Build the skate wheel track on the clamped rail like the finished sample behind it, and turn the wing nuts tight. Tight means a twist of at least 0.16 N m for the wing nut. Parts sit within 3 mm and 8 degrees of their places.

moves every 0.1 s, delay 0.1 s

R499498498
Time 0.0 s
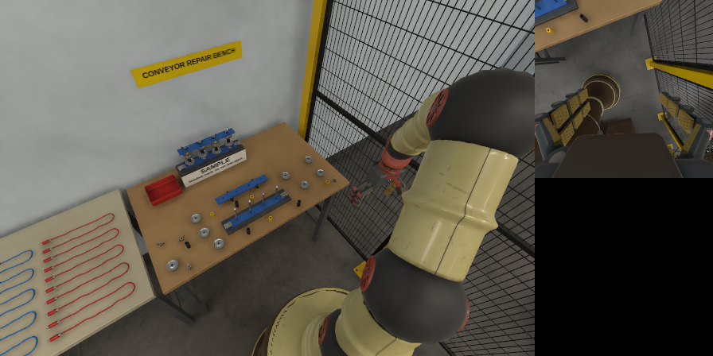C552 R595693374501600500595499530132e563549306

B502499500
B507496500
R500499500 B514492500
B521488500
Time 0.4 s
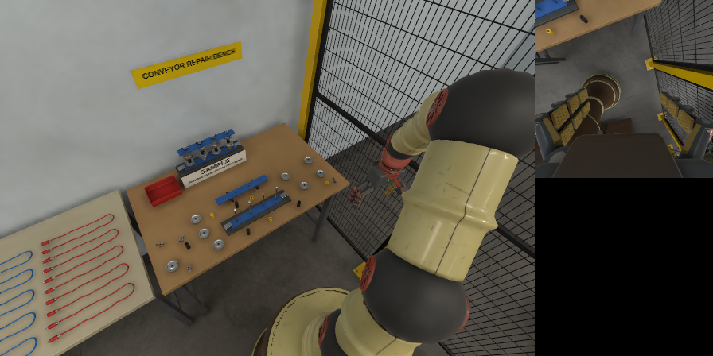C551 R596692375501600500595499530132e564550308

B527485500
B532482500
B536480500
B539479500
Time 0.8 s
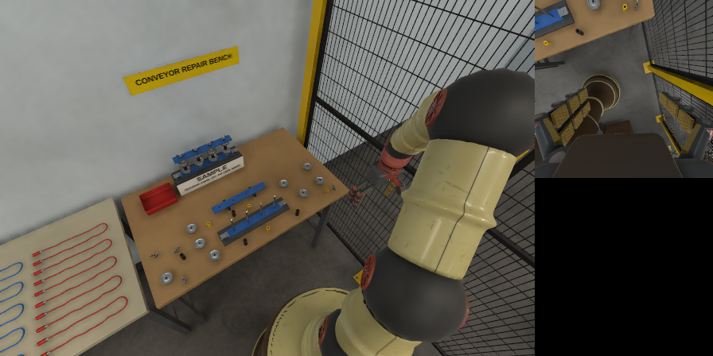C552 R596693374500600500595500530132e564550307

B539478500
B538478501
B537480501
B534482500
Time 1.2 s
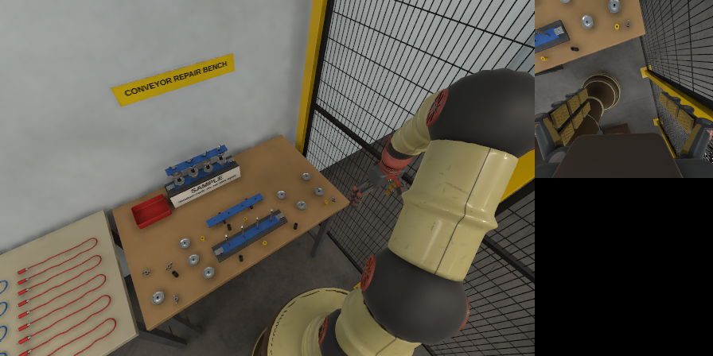C552 R595693374500600500595500530132e563549305

B528484500
B522487500
B516491500
B509495500
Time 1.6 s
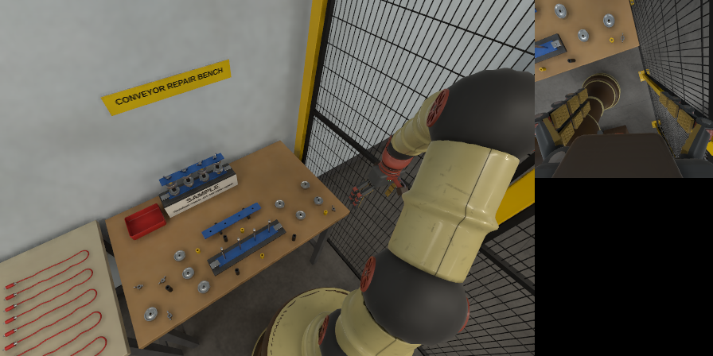C552 R595693372500600500595500530132e563549304

hold
hold
hold
hold
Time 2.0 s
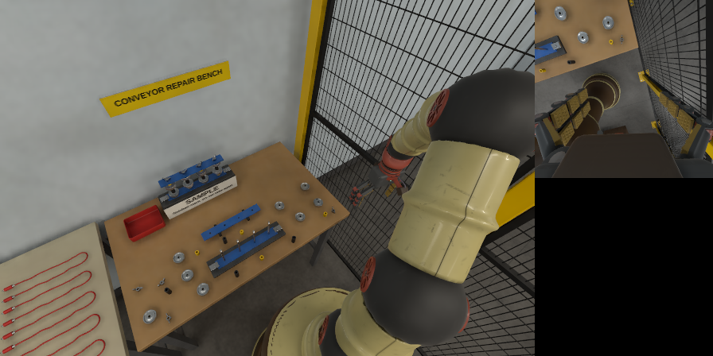C552 R595692373500600500595499530132e564549306

hold
R486499500500499500500
R470497499500498500500
R456497499500498500500
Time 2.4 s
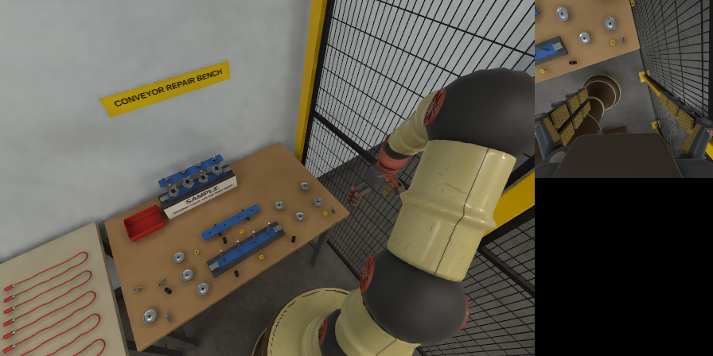C552 R589693374500600500595500531132e560549305

R448497500500497500500
R446498500500497501500
R446498501500497501500
R447498501500496501500
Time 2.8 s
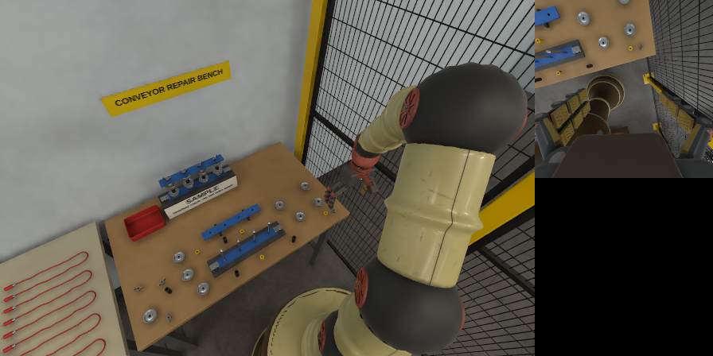C552 R568692375501600500594499535132e552547304

R446498500500496501500
R445498500500497501500
R445498501500497501500
R446498501500496502500
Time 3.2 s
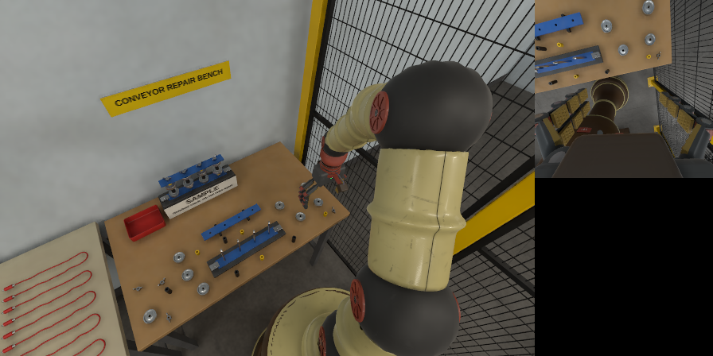C552 R547692376501600500592499539132e544546304

R446498501500496502500
R446498501500497501500
R446498501500497501500
R446498501500496502500
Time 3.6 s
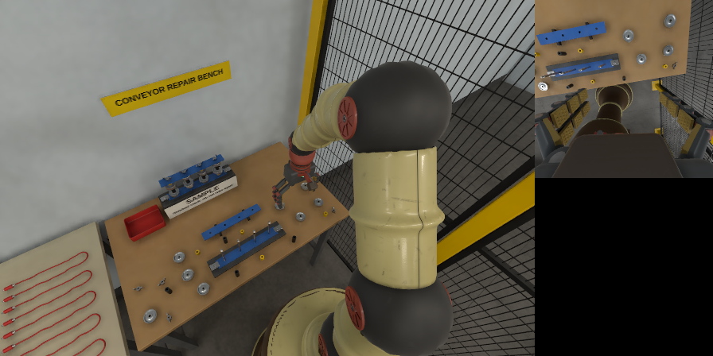C552 R524692377502600500590499544132e535547304

R446498501500496502500
R447498502500497501500
R447498502500497501500
R447499502500497502500
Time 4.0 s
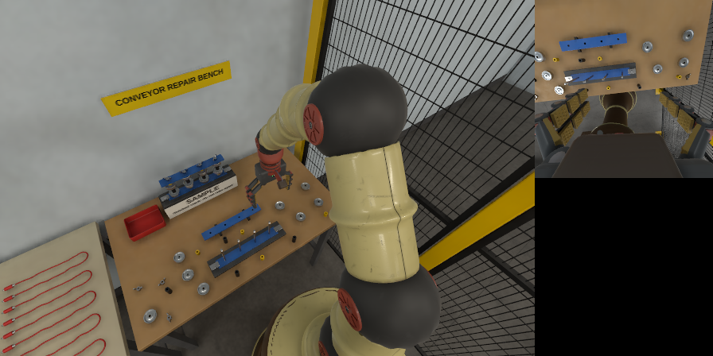C552 R498691378502600500587499549132e524549307

R447498502500497502500
R448498502500496501500
R451497502500496501500
R460498501
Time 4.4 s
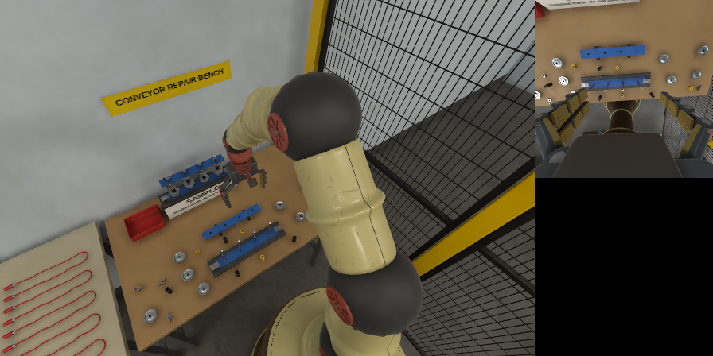C552 R478691378501600500585499553132e516552309

R472498501500498502500
R486498500
hold
hold
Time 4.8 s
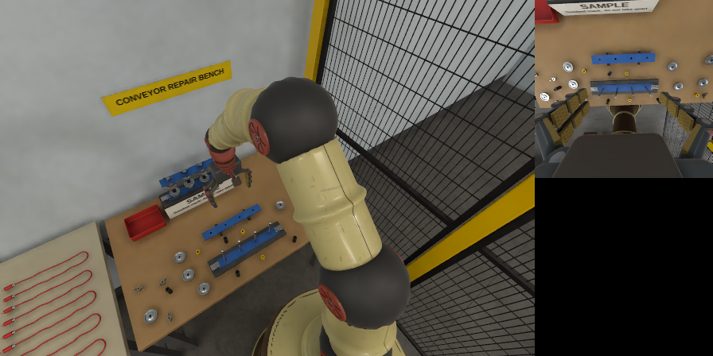C552 R468691379501600500584500555132e511554310

R502498500
hold
hold
hold
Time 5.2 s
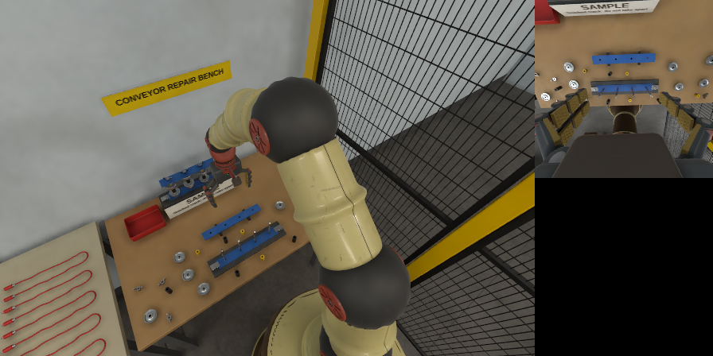C552 R467691379500600500584500555132e510554310

R502497500
hold
hold
hold
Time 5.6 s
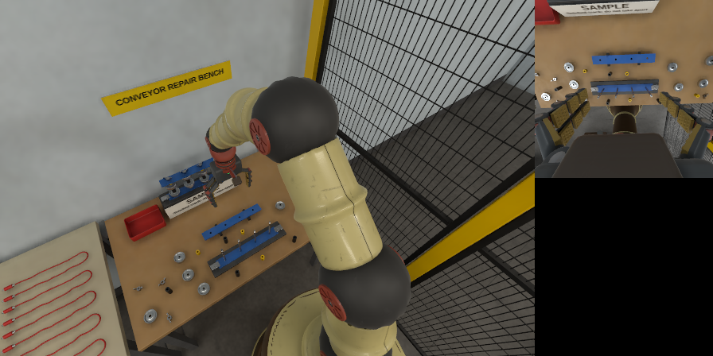C552 R467691379500600500584500555132e510554310

hold
R502502499e497506505
R502508499e497512505
R502515499e496519505
R501521499e496523506
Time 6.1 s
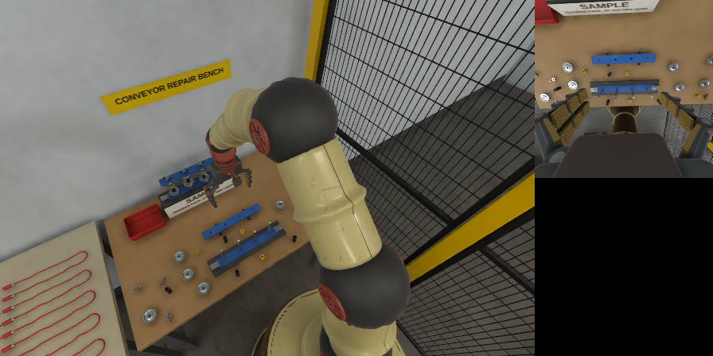C552 R467692379500600500584500555132e510554311

R501520499e496522505
R501516499e497520504
R502514499e498519503
R502514498e498520504
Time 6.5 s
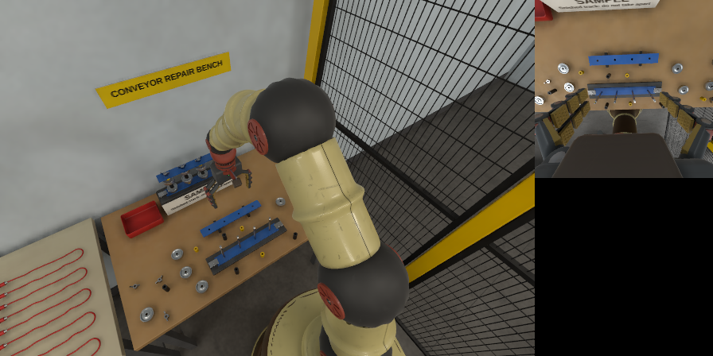C552 R467693379500600500584500555132e510555311

R502515499e497520504
R501515499e497520504
R501516499e497520504
R501515499e497520504
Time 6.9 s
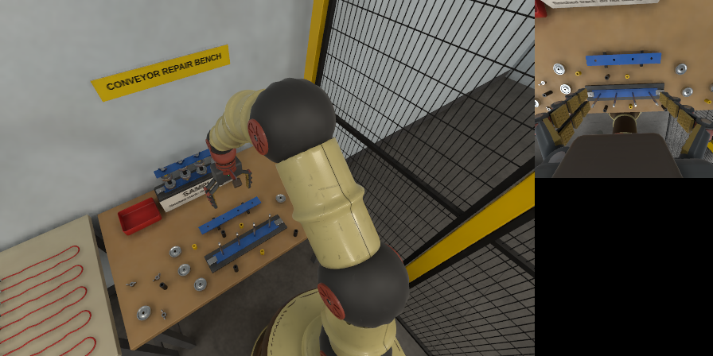C552 R467693379500600500584500555132e510555311

R502515499e497520504
R502514499e498519504
R502513499e498519504
R501513500e498519504
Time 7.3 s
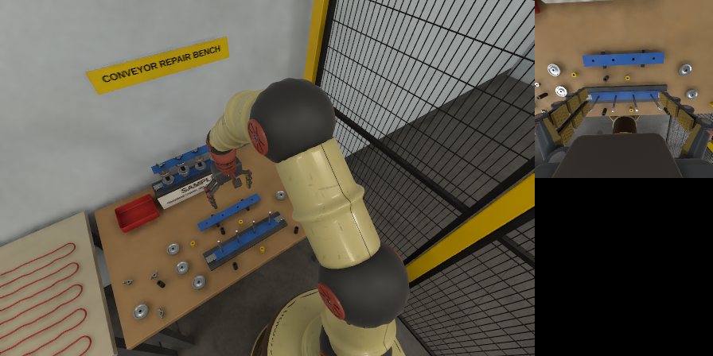C552 R467693379500600500584500555132e510554311

R501514499e497520504
R501514499e497519504
R501513499e498518504
R502509499e499516502
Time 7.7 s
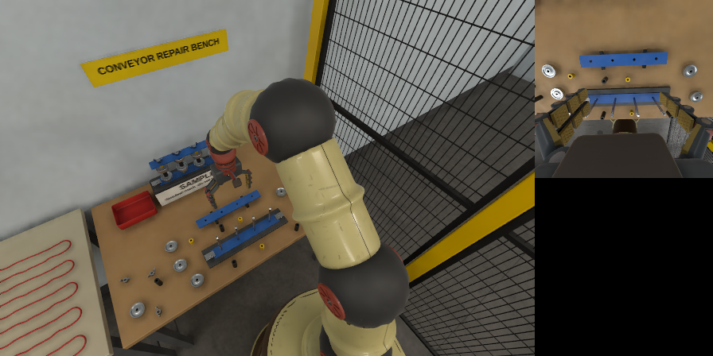C552 R467693379500600500584500555132e510554311

R502503499e499511501
hold
R501497500
hold
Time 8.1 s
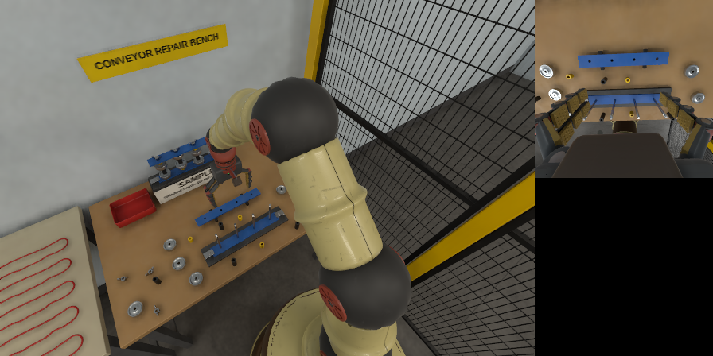C552 R467691379500600500584500555132e510554310

hold
R492502495500494500460
R483504490500487500460
R478506487500484500460
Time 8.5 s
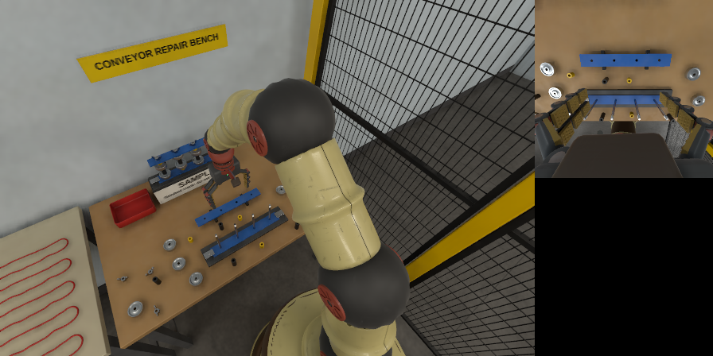C552 R463693377500600500578500562132e507555310

R478507487500483500500
R478507487500483500460
R478506488500483501460
R478506488500483501460
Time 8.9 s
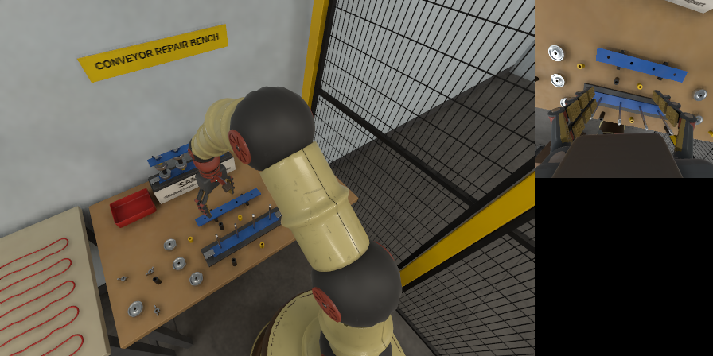C552 R454696372501600500560500580102e502557310

R477506487500483501460
R477506487500483501500
R477506487500483501500
R477506487500483500500
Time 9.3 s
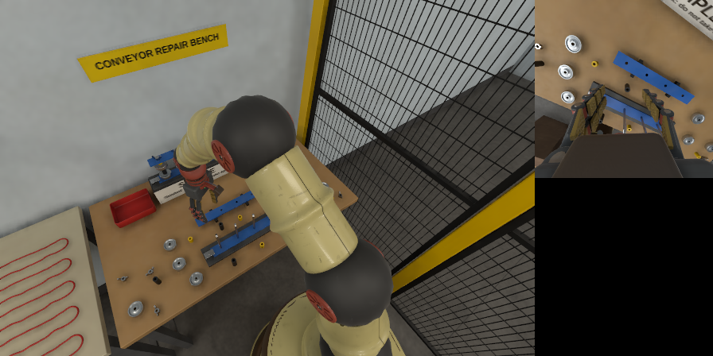C552 R443700367501600500538500593065e496560309

R477506488500483500500
R478506488499483501500
R478507488499483501500
R478507488500483501500
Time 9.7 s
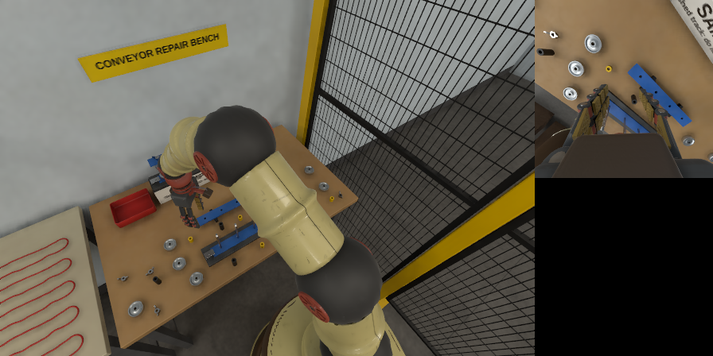C552 R433703362501600499513500599062e490564308

R477506487500483501500
R477506487500483501500
R477506487500483501500
R478506487500483501500
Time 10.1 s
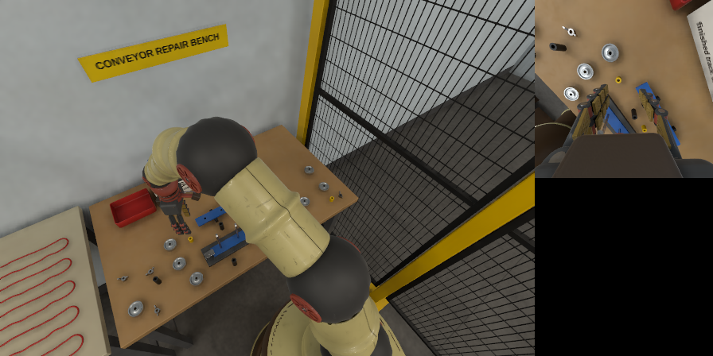C552 R422707357501600500487500599062e483567307

R478506488500483501500
R477506488500483501500
R477507488500483501500
R479509488500483501500
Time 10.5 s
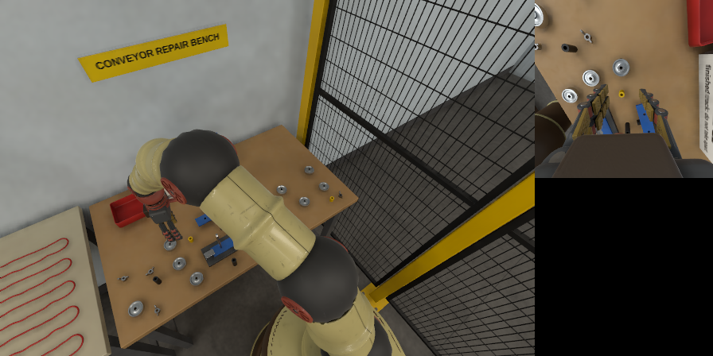C552 R412710352501600500462500593062e477572305

R482512489500484501500
R487516492500488501500
R492517495500494500500
R498510498500498500500
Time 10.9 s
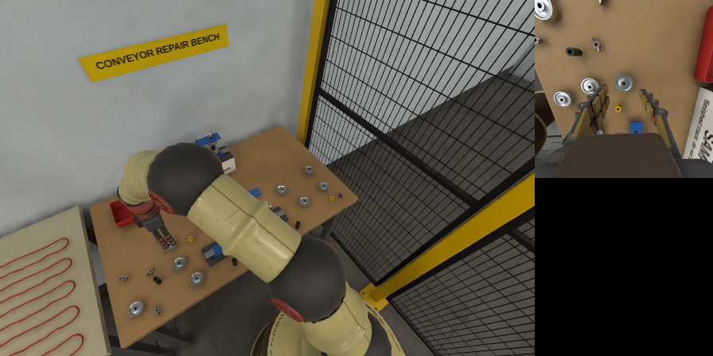C552 R406716349501600500447501585062e473576305

R500502499
hold
hold
hold
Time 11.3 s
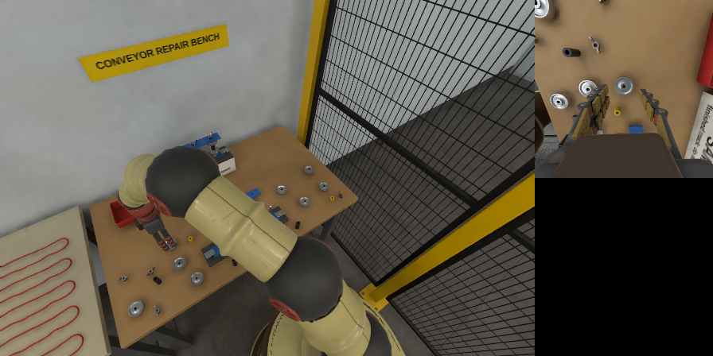C552 R406718349501600500446501584062e471578306

hold
R501508499
R500517499
R501524499
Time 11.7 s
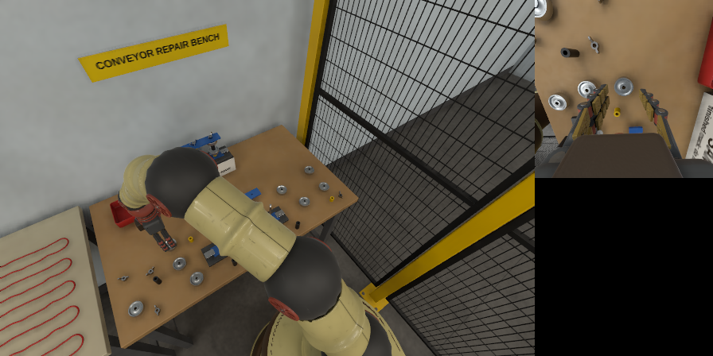C552 R405721349501600500446501584062e470579306

R501523499
R502519499
R501512499
R501505499
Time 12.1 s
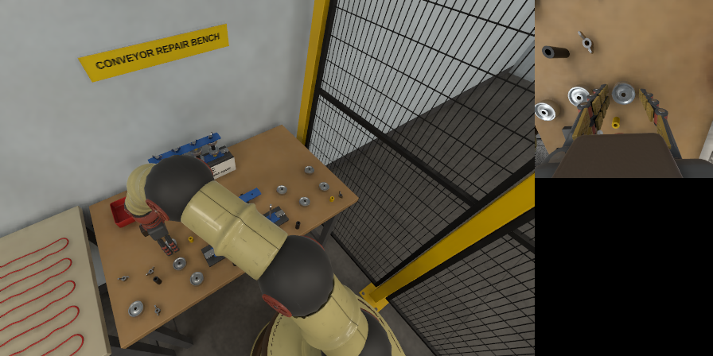C552 R405731348501600499446501584062e467585308

hold
hold
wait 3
R501497499
hold
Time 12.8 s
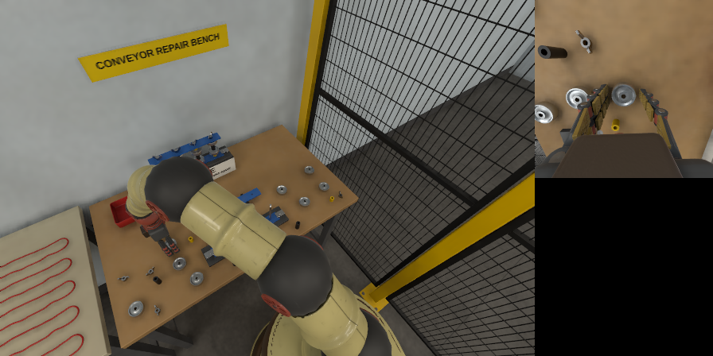C552 R405732348501600500446501584062e467586308

hold
hold
R502498500500500501475
hold
hold
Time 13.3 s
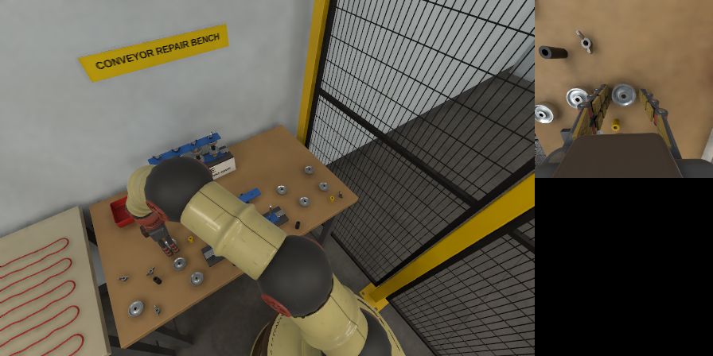C552 R405732348500600500446500584062e467586308

R501498499
hold
hold
hold
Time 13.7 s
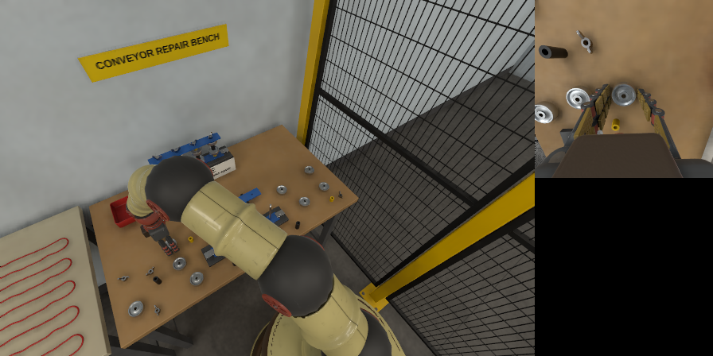C552 R405732348500600500446500584051e467586308

hold
hold
hold
R501496499
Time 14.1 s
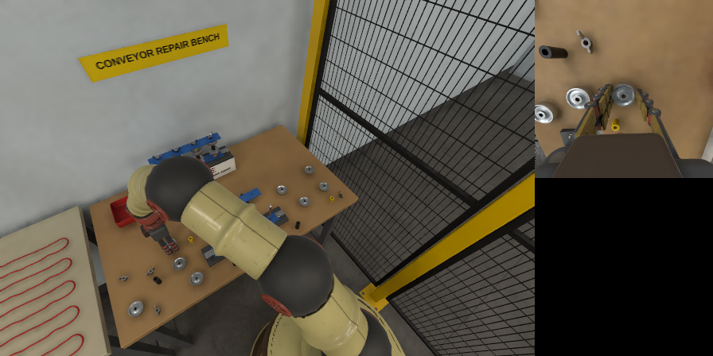C552 R405732348500600500446500584047e467586308

R501485499
R501471500
R501456500
R503448499
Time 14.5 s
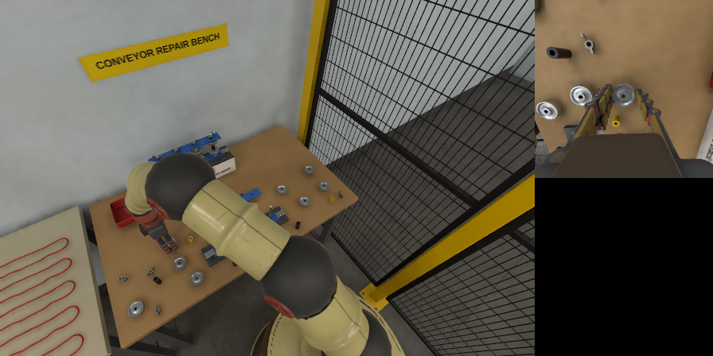C552 R406724348500600500446500584047e471579306

R509446499
R519451498
R531459498
R542467498
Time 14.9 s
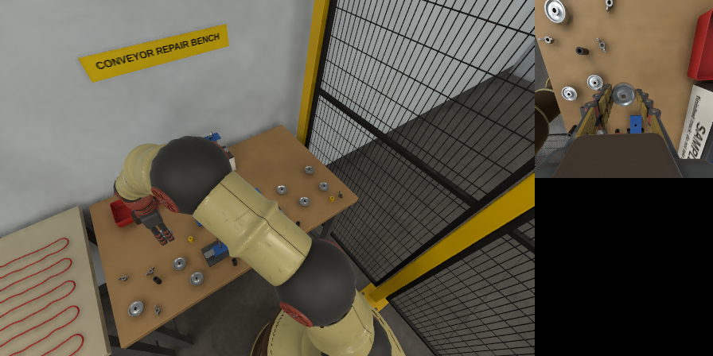C552 R409705348499600500446500584047e478569302

R549475497
R551480497
R553488496
R554494496
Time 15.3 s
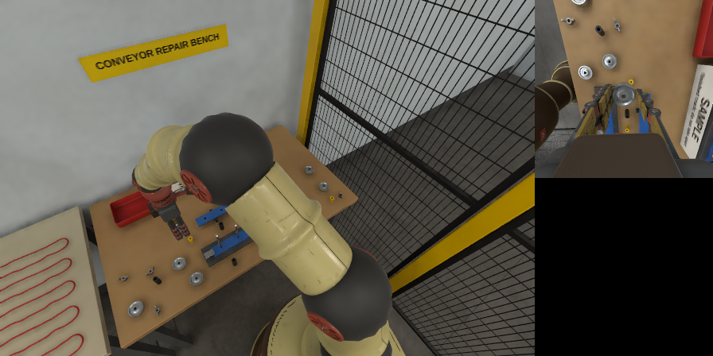C552 R430693347499600500446499584047e496554297

R554499496
R550501497
R539506497
R526509498
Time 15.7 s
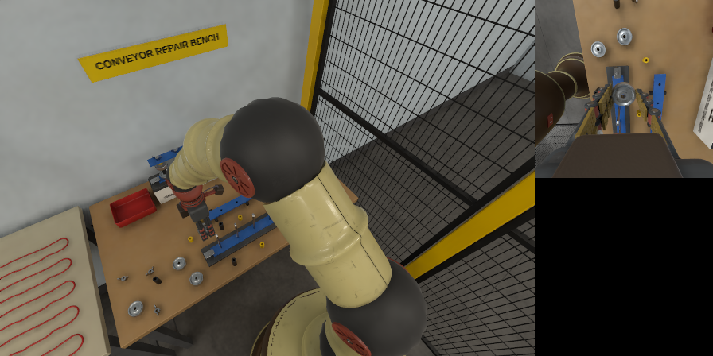C552 R451694346499600500446500584047e506550294

R512507499
R504502499
hold
hold
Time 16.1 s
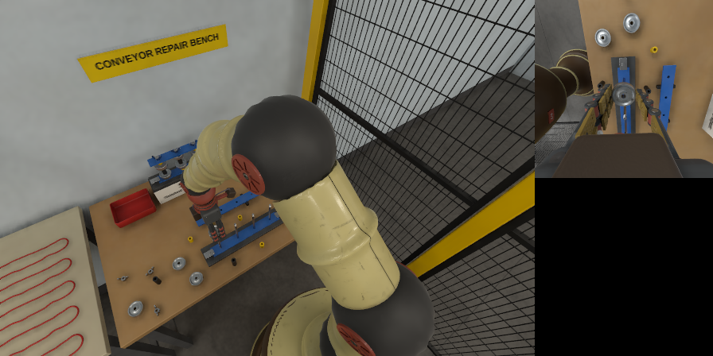C552 R455697346500600500446500584047e506550295

hold
hold
hold
R500499499
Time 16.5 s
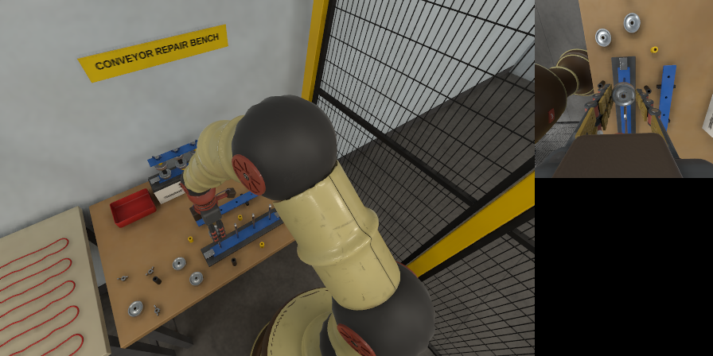C552 R456696346500600500446500584047e506550295

R500500499
R501501499
R502503499
R502505499
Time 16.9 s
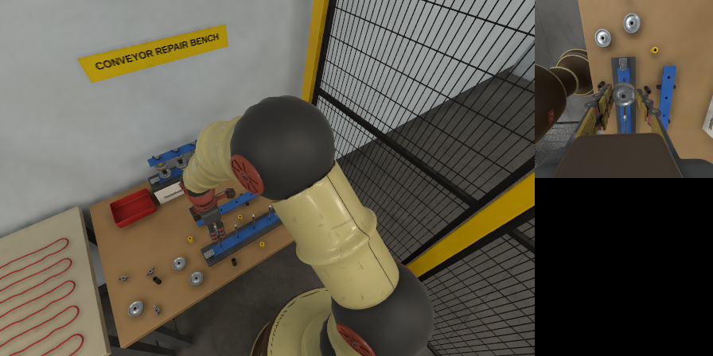C552 R455697345500600500446500584047e506551295

hold
hold
hold
R501509499
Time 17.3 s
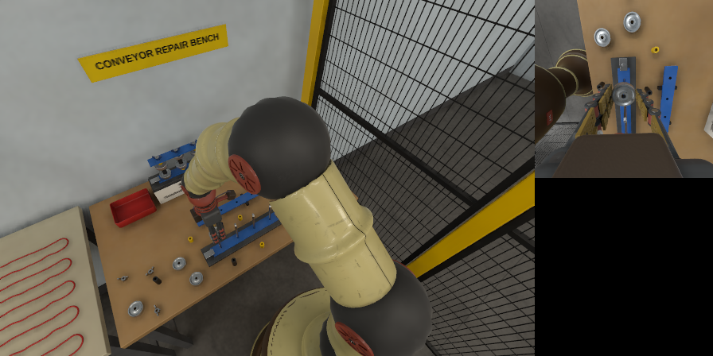C552 R455699345500600500446500584047e505551296

R501522499
R502535499
R502542499
R502543499
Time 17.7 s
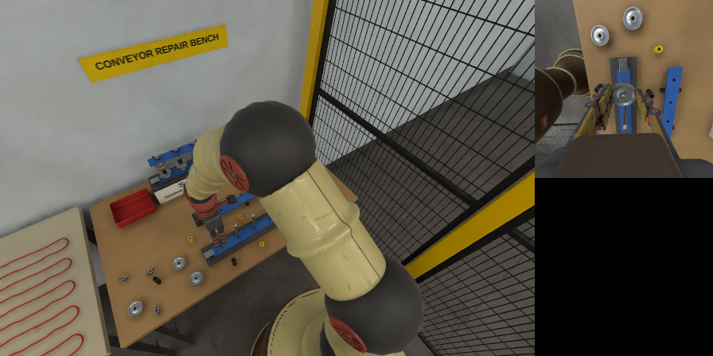C552 R455710345500600499446501584047e499558302

R502538499
R502528499
R502519499
R502509499
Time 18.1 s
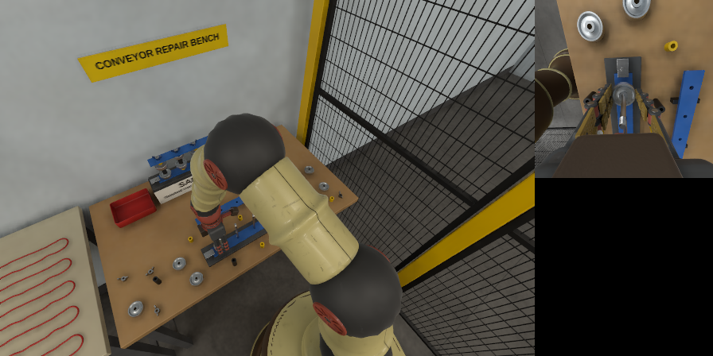C552 R456726345500600499446501584047e493566308

hold
hold
R502499499500499500515
R502499499500499500513
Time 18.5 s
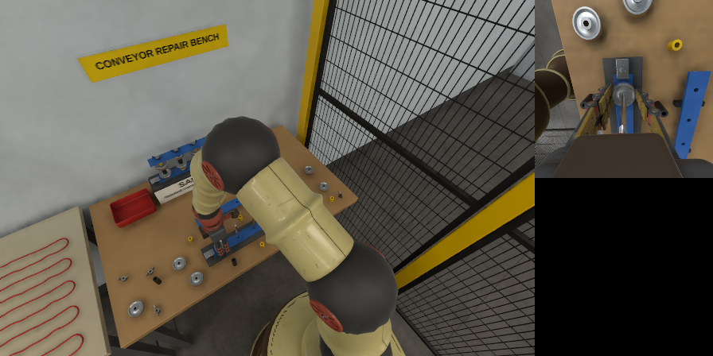C552 R455727345500600500446500584047e493567308

hold
hold
hold
R501498500
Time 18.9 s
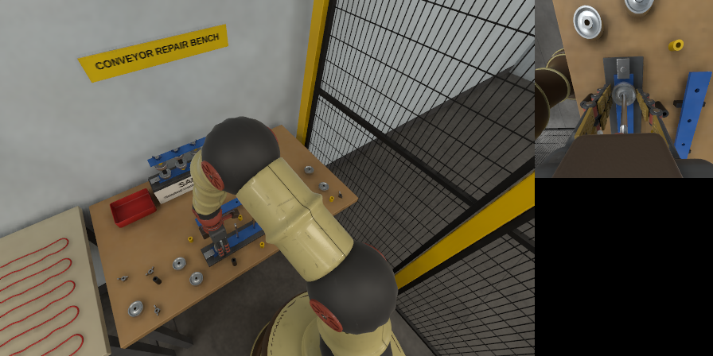C552 R456728345500600499445500584057e493567308

hold
hold
R501492500
R501480500
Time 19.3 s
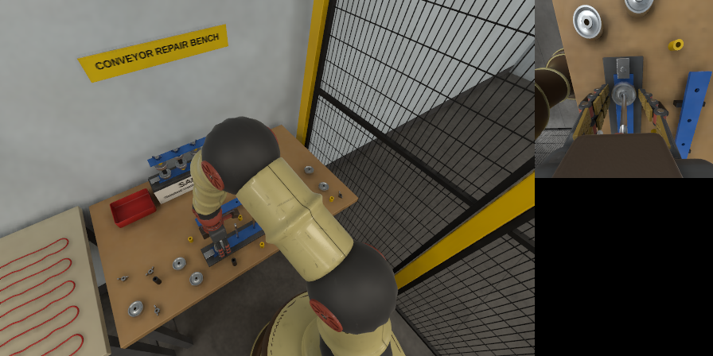C552 R456727345500600499445500584060e493566308

R501466499
R501456499
R501450500
R501449500
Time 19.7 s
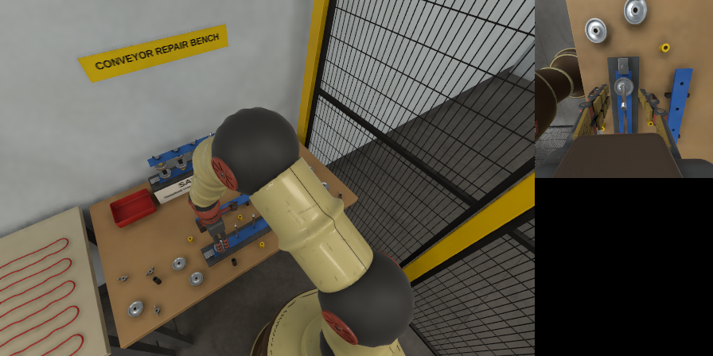C552 R456713345499600500445500584060e498559303

R505456508
R512468523
R518482536
R521493543
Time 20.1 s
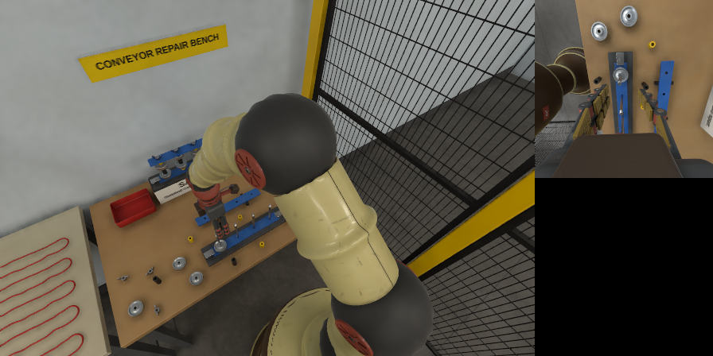C551 R460696355499600500445500584060e508551299

R523499544
R523499544
R522506539
R518519533
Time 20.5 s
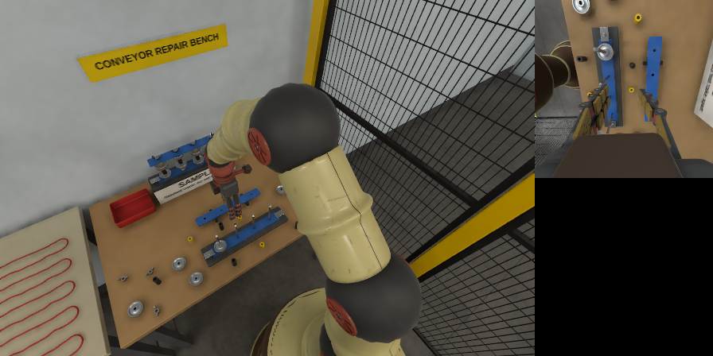C552 R468696370500600499445501584060e510554306

R513532522
R506541511
R502539502
R501531498
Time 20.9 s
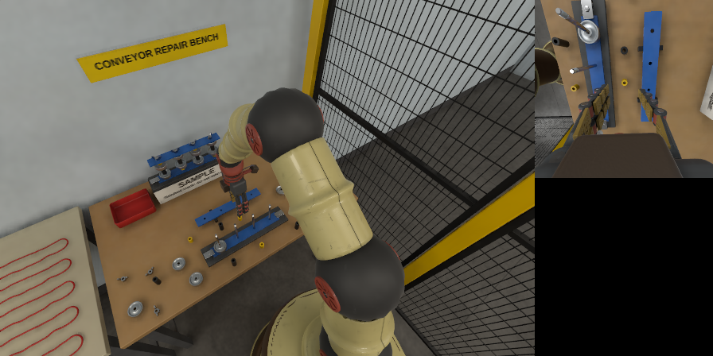C552 R472711379500600499445501584060e508562317

R501518498
R501507498
hold
hold
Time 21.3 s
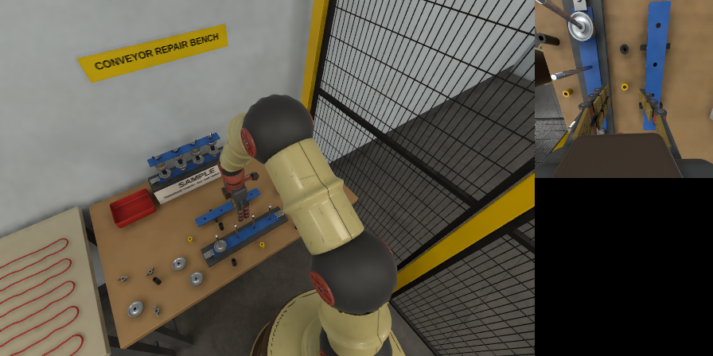C552 R472718378500600499445500584060e506567321

hold
R501509500501500500472
R501519501
R501524500
